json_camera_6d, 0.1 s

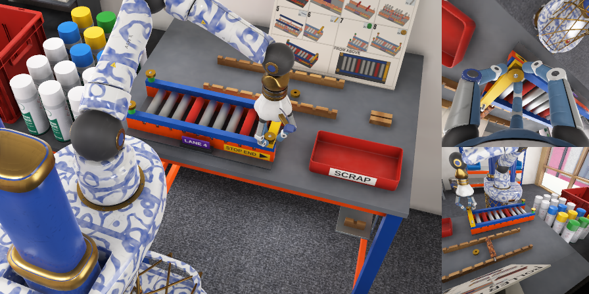R 128 -30 1328, 0 66 75, -99 -13 12, 32, tips 0 -24 146, 23 9 146, -16 16 146. Base. Camera 1077, -1 -66 -75
{"arm": {"position": [0.128, -0.030, 1.328], "rotation": [-0.171, 0.740, -0.650, -0.985, -0.126, 0.116], "gripper": 0.032, "thumb": [0.000, -0.024, 0.146], "index": [0.023, 0.009, 0.146], "middle": [-0.016, 0.016, 0.146]}, "base": [0.000, 0.000, 0.000]}

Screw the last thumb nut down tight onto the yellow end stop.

{"arm": {"position": [0.128, -0.030, 1.328], "rotation": [-0.172, 0.740, -0.650, -0.985, -0.127, 0.116], "gripper": 0.038, "thumb": [0.000, -0.027, 0.146], "index": [0.025, 0.013, 0.146], "middle": [-0.023, 0.015, 0.146]}, "base": [0.000, 0.000, 0.000]}
